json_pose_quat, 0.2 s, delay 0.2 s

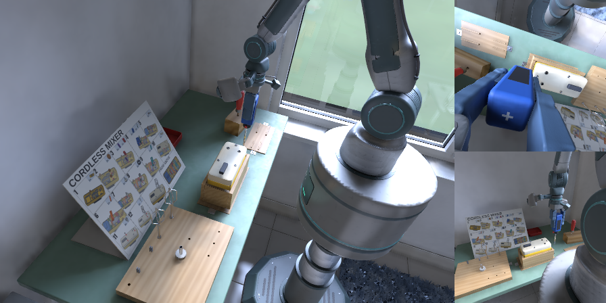R 401 -155 1032, 0 0 -100, 12 99 0, 41. Base. Camera 351 767 1661, 8 -75 -66, -97 -20 10
{"arm": {"position": [0.401, -0.155, 1.032], "rotation": [0.001, 0.060, 0.998, -0.002], "gripper": 0.041}, "base": [0.000, 0.000, 0.000]}

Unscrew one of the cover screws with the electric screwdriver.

{"arm": {"position": [0.403, -0.107, 1.088], "rotation": [-0.001, 0.060, 0.998, -0.002], "gripper": 0.031}}
